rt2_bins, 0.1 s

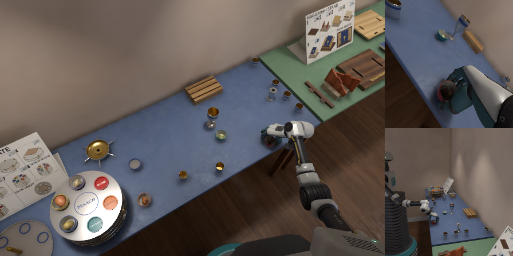R 642 -227 25, 0 0 -100, 71 70 0, 52, tips 16 13 125, 21 80 125, 4 80 125, -13 74 122, -27 76 109. Base. Camera 35 312 1268, 51 -11 -85, -18 -98 2

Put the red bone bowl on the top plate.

0 127 128 130 128 128 128 155 127 129 127 128 128 128 128 128 128 128 128 128 128 128 128 128 128 128
